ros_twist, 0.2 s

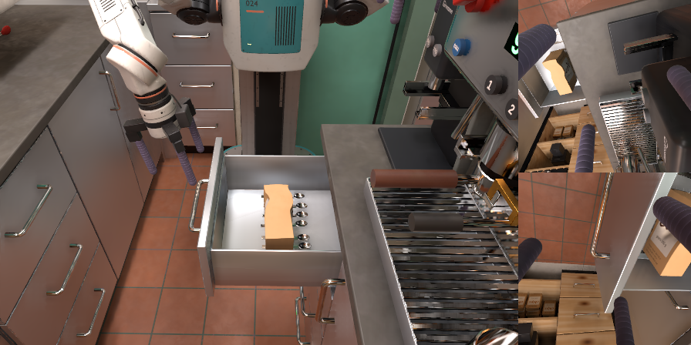R 680 -196 218, 4 19 -98, -87 49 6, 116. L 536 252 504, 0 0 -100, 0 100 0, 116. Camera 1295 -16 749, -75 -1 -67, -2 100 0

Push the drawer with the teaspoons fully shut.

right_twist: {linear: {x: 0.006, y: -0.173, z: -0.113}, angular: {x: 0.10, y: 0.14, z: 0.02}}
right_gripper: {position: 0.116}
left_twist: {linear: {x: 0.000, y: 0.000, z: 0.000}, angular: {x: 0.00, y: 0.00, z: 0.00}}
left_gripper: {position: 0.116}
